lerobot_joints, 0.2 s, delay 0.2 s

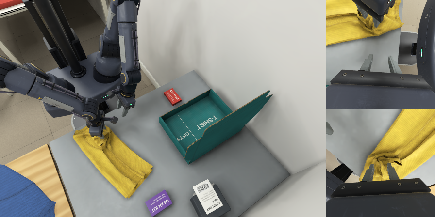R joints -21 41 9 112 -36 44 0, 382 -35 61, 0 -1 -100, 85 -53 0, 37. L joints -18 21 -11 128 11 30 -92, 340 95 96, 0 -37 -93, -100 0 -1, 45. Torso joints 444. Base. Camera 887 -8 985, -43 27 -86, 53 85 0
{"right_j1.pos": -20.9, "right_j2.pos": 41.0, "right_j3.pos": 9.0, "right_j4.pos": 112.0, "right_j5.pos": -35.6, "right_j6.pos": 43.6, "right_j7.pos": 0.1, "right_grip.pos": 34, "left_j1.pos": -18.1, "left_j2.pos": 21.4, "left_j3.pos": -10.7, "left_j4.pos": 128.3, "left_j5.pos": 11.1, "left_j6.pos": 30.5, "left_j7.pos": -91.7, "left_grip.pos": 41, "t1.pos": 444.4, "forward.pos": 0.0, "left.pos": 0.0, "turn_left.pos": 0.0}

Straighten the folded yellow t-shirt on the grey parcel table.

{"right_j1.pos": -20.8, "right_j2.pos": 43.6, "right_j3.pos": 8.1, "right_j4.pos": 112.2, "right_j5.pos": -37.5, "right_j6.pos": 40.9, "right_j7.pos": 1.6, "right_grip.pos": 34, "left_j1.pos": -18.1, "left_j2.pos": 21.4, "left_j3.pos": -10.7, "left_j4.pos": 128.3, "left_j5.pos": 11.1, "left_j6.pos": 30.5, "left_j7.pos": -91.7, "left_grip.pos": 41, "t1.pos": 444.3, "forward.pos": 0.0, "left.pos": 0.0, "turn_left.pos": 0.0}
